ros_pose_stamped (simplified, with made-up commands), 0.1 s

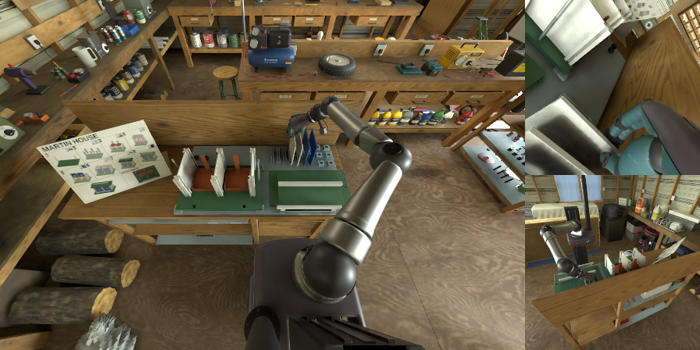R 707 -9 161, 26 6 -96, -1 100 5, 0, tips 16 38 124, 24 53 125, 9 53 125, -10 40 59, -19 36 59. Base. Head 0 56. Camera 15 152 808, 56 0 -83, 0 -100 0
pose: {position: {x: 0.7071, y: -0.0092, z: 0.1613}, orientation: {x: -0.003, y: 0.991, z: 0.028, w: 0.131}}
gripper: {position: 0.0002}
thumb: {thumb_x: 0.0161, thumb_y: 0.0378, thumb_z: 0.1237}
index: {index_x: 0.0245, index_y: 0.0531, index_z: 0.1247}
middle: {middle_x: 0.0090, middle_y: 0.0528, middle_z: 0.1253}
ring: {ring_x: -0.0101, ring_y: 0.0400, ring_z: 0.0586}
little: {little_x: -0.0193, little_y: 0.0363, little_z: 0.0589}
base: {forward: 0.0000, left: 0.0000, turn_left: 0.000}
head: {pan: 0.000, tilt: 0.977}

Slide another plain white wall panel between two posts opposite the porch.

pose: {position: {x: 0.7073, y: 0.0071, z: 0.2045}, orientation: {x: 0.023, y: 0.991, z: 0.024, w: 0.132}}
gripper: {position: 0.0000}
thumb: {thumb_x: 0.0183, thumb_y: 0.0633, thumb_z: 0.1125}
index: {index_x: 0.0212, index_y: 0.0417, index_z: 0.1197}
middle: {middle_x: 0.0054, middle_y: 0.0392, middle_z: 0.1181}
ring: {ring_x: -0.0104, ring_y: 0.0400, ring_z: 0.0579}
little: {little_x: -0.0181, little_y: 0.0364, little_z: 0.0594}
base: {forward: -0.0001, left: -0.0001, turn_left: 0.000}
